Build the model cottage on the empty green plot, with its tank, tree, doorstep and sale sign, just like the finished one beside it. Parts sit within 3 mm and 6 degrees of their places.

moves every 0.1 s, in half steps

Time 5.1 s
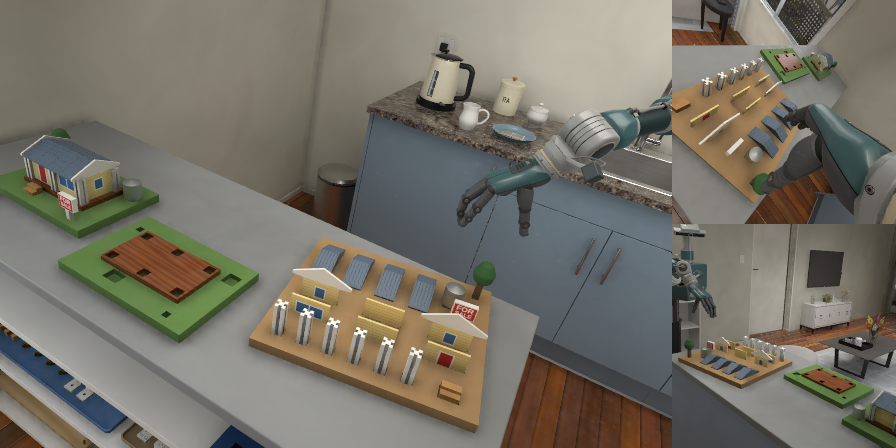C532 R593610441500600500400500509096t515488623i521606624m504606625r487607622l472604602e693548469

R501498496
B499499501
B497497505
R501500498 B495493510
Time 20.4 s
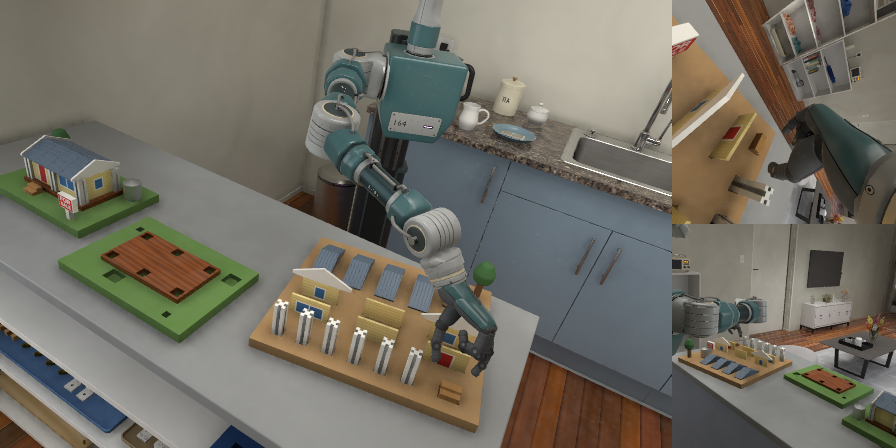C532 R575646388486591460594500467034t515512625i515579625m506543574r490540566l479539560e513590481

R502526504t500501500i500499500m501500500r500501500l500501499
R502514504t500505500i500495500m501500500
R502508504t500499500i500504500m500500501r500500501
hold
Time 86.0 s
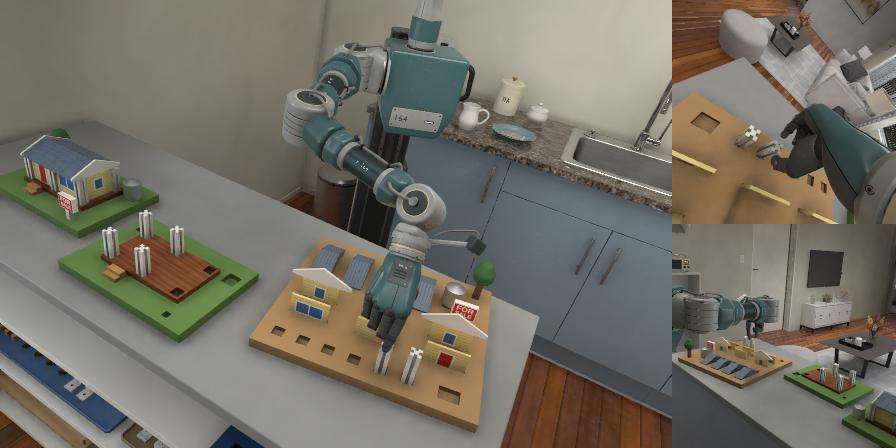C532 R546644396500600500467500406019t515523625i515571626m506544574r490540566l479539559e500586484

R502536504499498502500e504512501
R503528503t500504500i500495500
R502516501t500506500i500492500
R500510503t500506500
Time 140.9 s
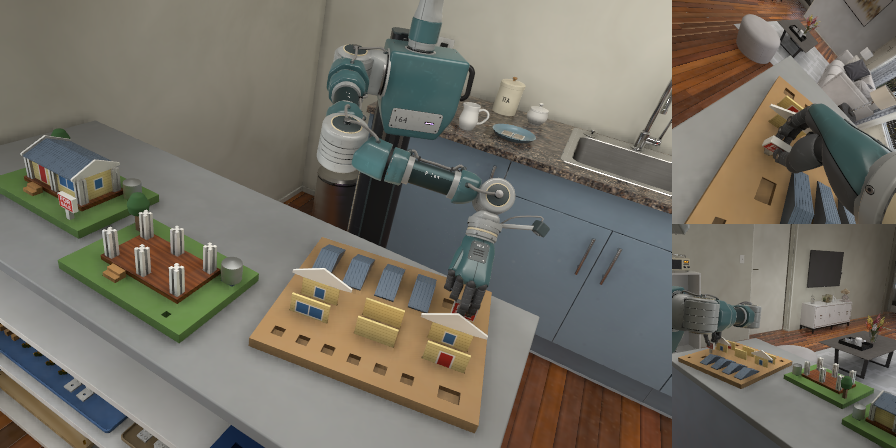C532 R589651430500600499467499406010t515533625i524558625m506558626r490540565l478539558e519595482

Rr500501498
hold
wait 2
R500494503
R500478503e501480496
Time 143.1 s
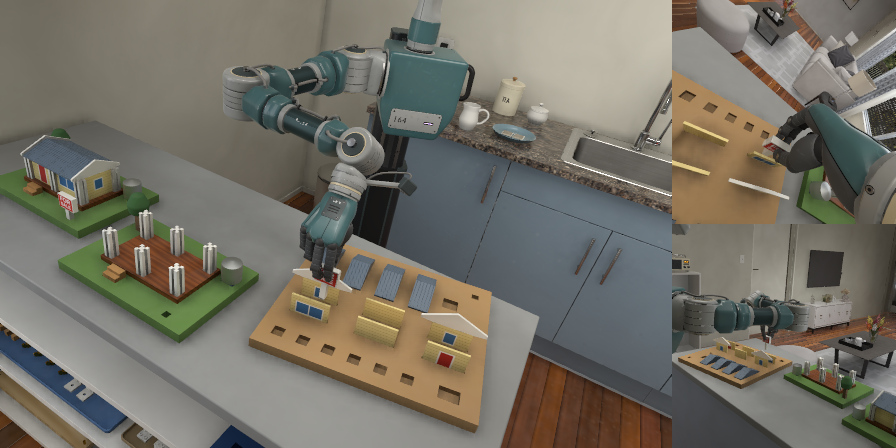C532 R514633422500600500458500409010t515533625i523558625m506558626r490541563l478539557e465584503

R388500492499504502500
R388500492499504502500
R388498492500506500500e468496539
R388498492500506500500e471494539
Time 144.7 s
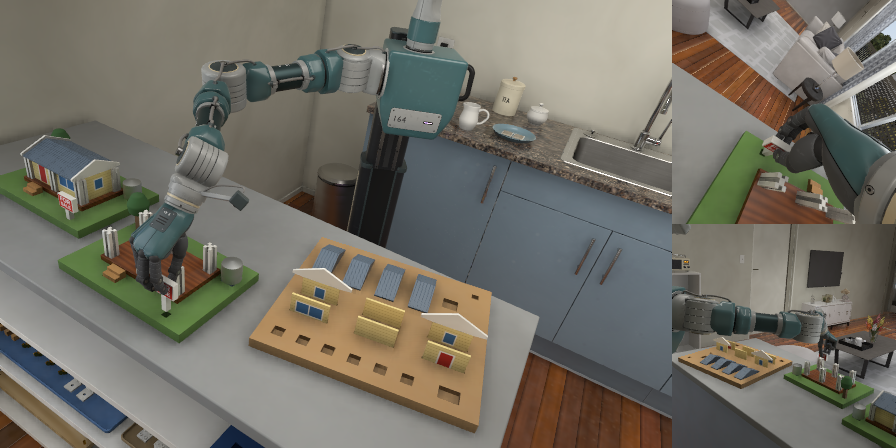C532 R447645415500600500450500413010t515533625i523558625m506558626r490541563l478539557e452587520

hold
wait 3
R506496502
hold
R503496503
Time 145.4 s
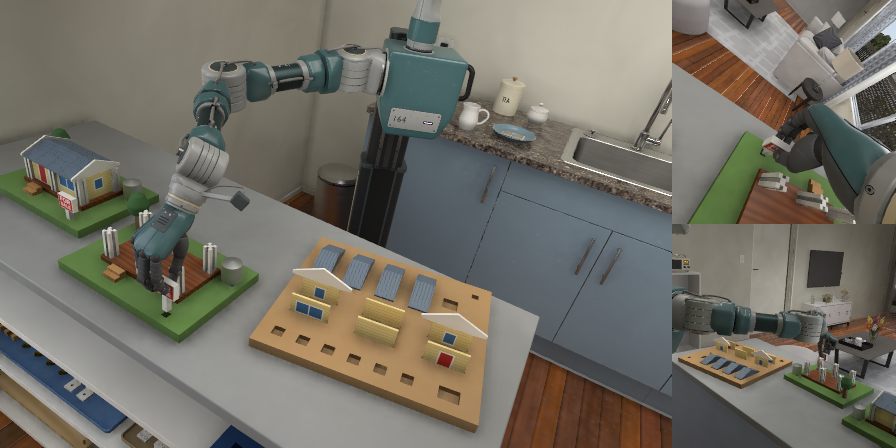C532 R447645415500600500450500413010t515533625i523558625m506558626r490541563l478539557e452587519

hold
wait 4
R503500503
R502504501
R502508501501502498500
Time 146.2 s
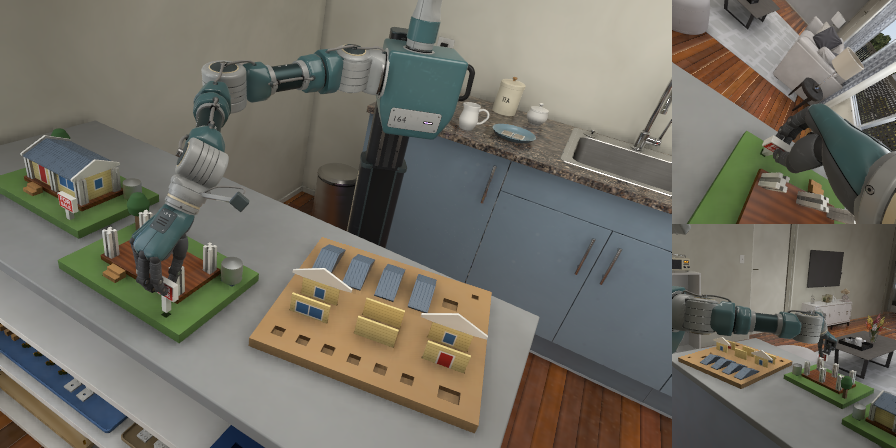C532 R447646415500600500450500413010t515533625i523558625m506558626r490541563l478539557e452588519

R499508502
R500510503
R502510501
R503510503
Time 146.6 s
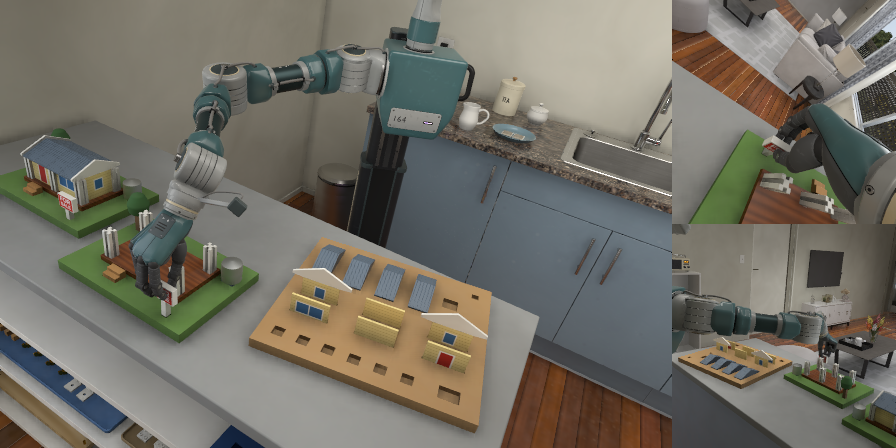C532 R447648414500600500450501414010t515533625i523558625m506558626r490541563l478539557e453588519

R503510503
R503508503
R503506503
hold
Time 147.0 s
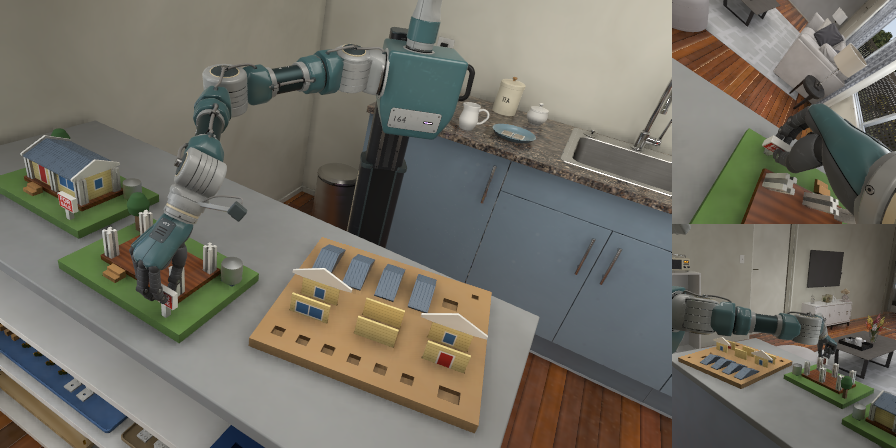C532 R447650414500600500449501414010t515533625i523558625m506558626r490541563l478539557e453589519

R503500503
hold
hold
R500500503t500502500i500499500m500499500e502496494
R500502503t500499500i500499500m500499500
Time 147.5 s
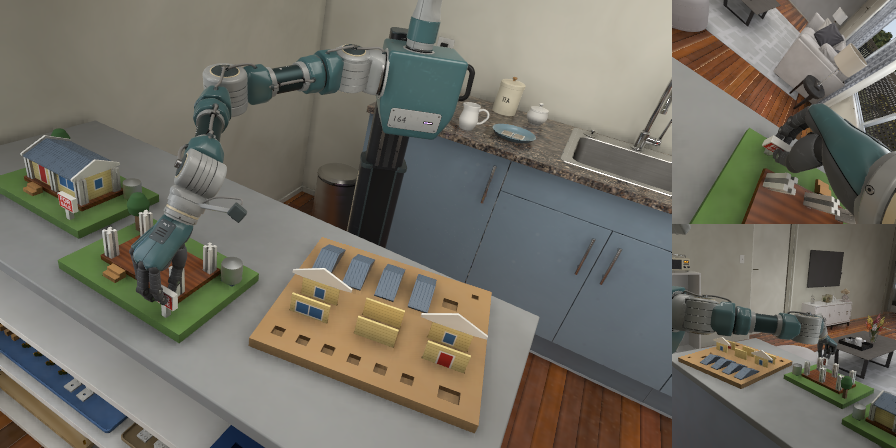C532 R447651414500600500450501414010t515533625i524558626m506558626r490541563l478539557e453589518

Ri500501500m500501500
R503500503t500498500i500502500m500502500
Rt500498500i500503500m500503500
Rt500496500i500505500m500505500
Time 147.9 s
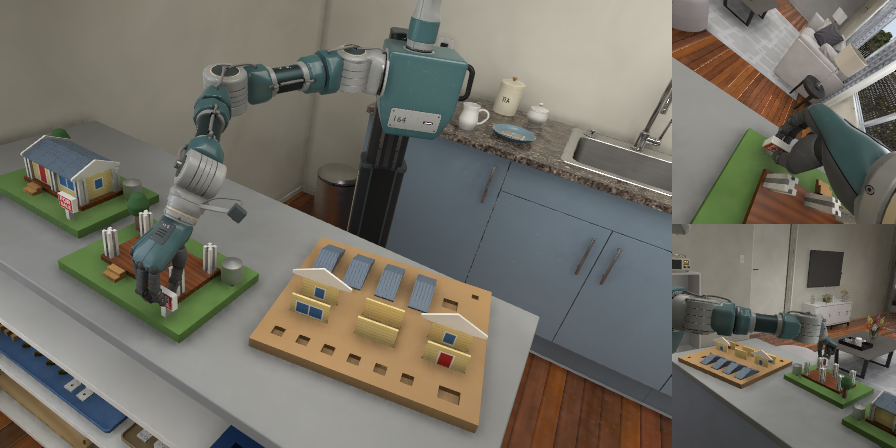C532 R447651414500600500449501414015t515531625i524560626m506561626r490541563l478539557e453589518

Rt500495500i500507500m500507500r500500502l500500501
Rl500500502
Rt500498500
Rr500500501
R502494504
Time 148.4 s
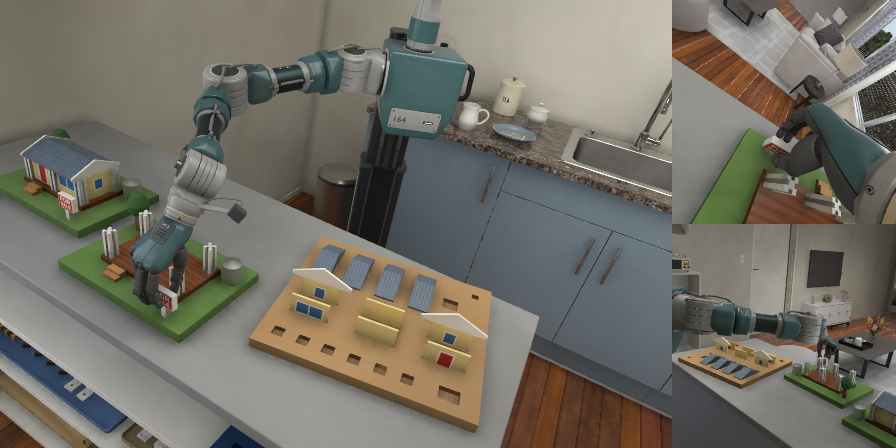C532 R447651414500600500449501414026t515526625i524567626m506567626r490541565l478539559e453589518

R503486503
R505466504r500500501
R516452505500498500500t500504500i500496500m500496500
R548450508498496499500t501505499i500498500m500497499r500500499l501500500
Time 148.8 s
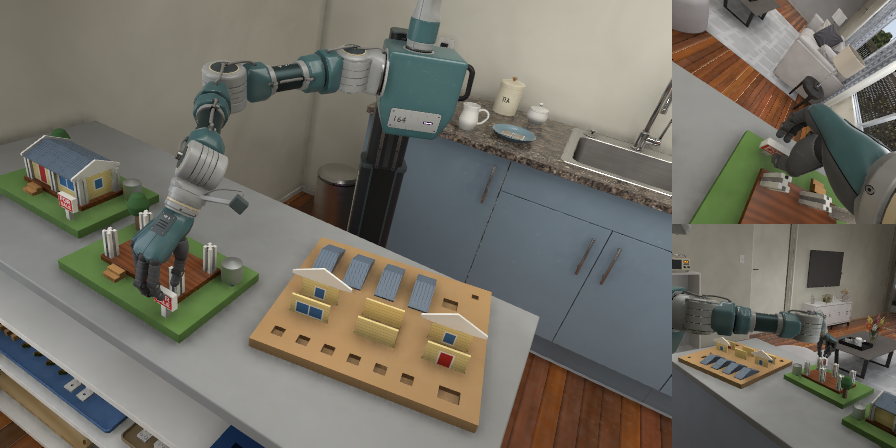C532 R448645415500600500450501413024t515527625i524566626m506566626r490541566l478539559e452587519

R578462512497494500500t500503500i500497500r499500500
R603478516499492502500t500501500i500499500m500499500
R613490517499490502500e505496491
R617498518499490502500e507494488
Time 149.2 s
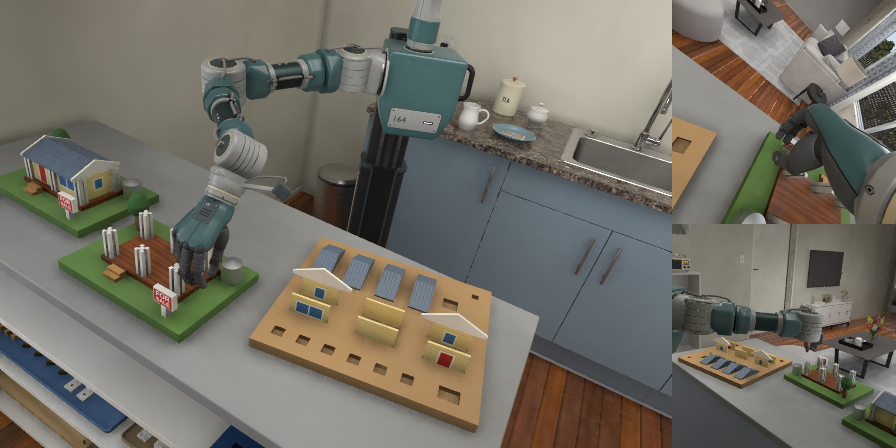C532 R467640418500600499455499411019t515530625i524563626m506564626r490541566l479539559e452586520

R617502518499490502500
R616506519500490500500
R616508519498490499500
R616510519497490500500
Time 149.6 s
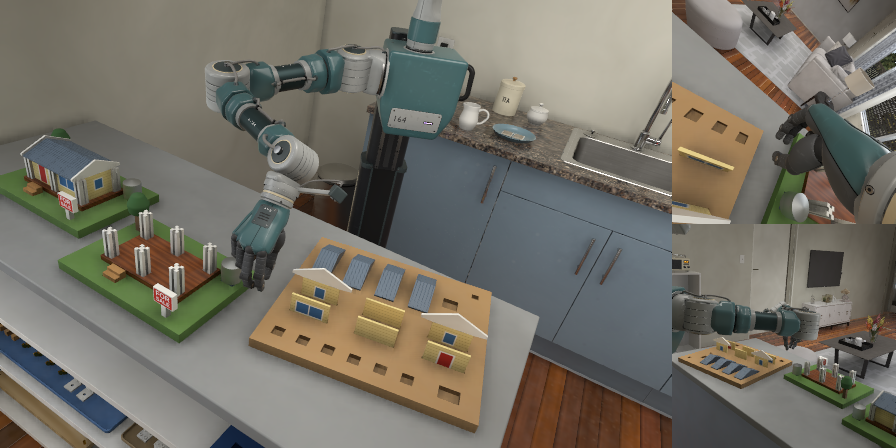C532 R491641421499600498461498408018t515530625i524563626m506563626r490541566l479539559e455587515

R610512517499490502500e528512466
R591512515500492500500e525504469
R568514511500494500500
R538514507
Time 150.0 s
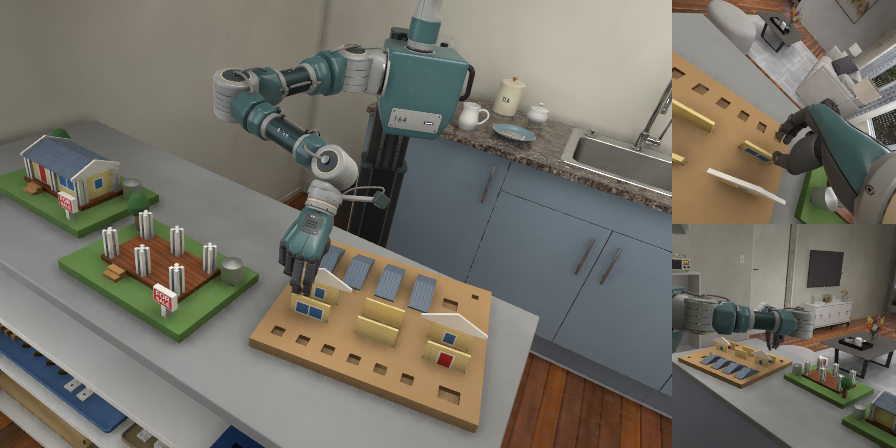C532 R510644424499600497467496406018t515530625i524563626m506563626r490541566l479539559e460588509

R516516505
R503512503
R502508501
hold
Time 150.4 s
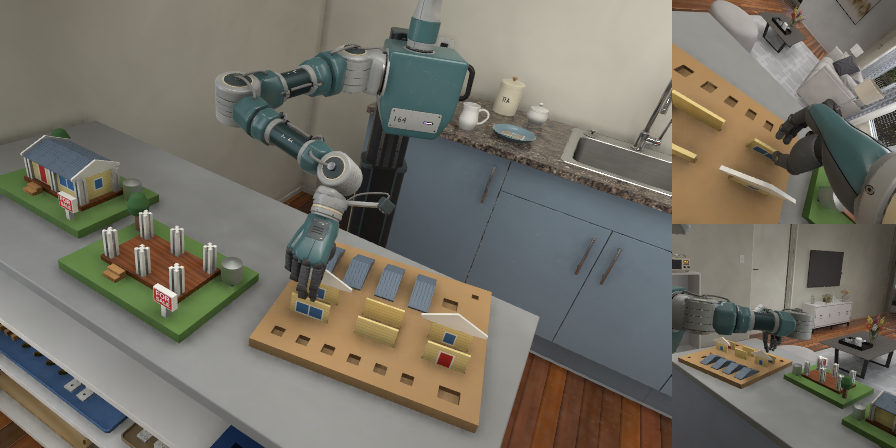C532 R512647425499600497467497406018t515530625i524563626m506563626r490541566l479539559e461590508

hold
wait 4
R503500503
R503504503
R503518503
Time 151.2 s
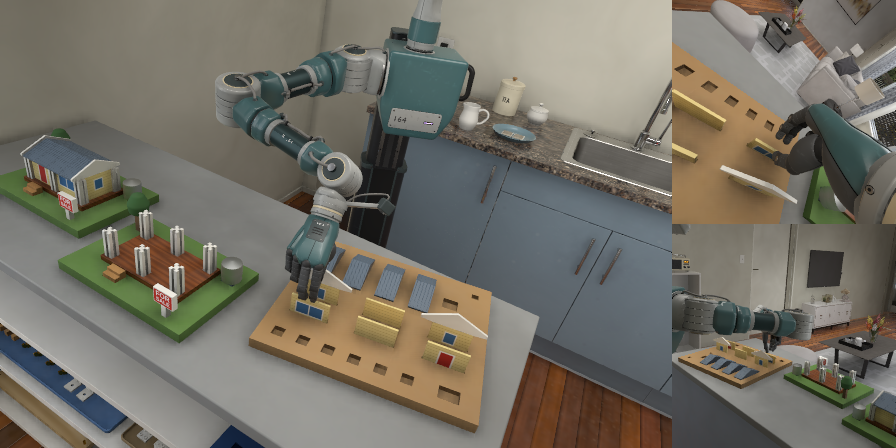C532 R512647425499600497467497406018t515530625i524563626m506563626r490541566l479539559e461590508

R503532503
R503536503
R500530503497500500500t500503500i500497500m500497500
R500518503t500505500i500494500m500494500
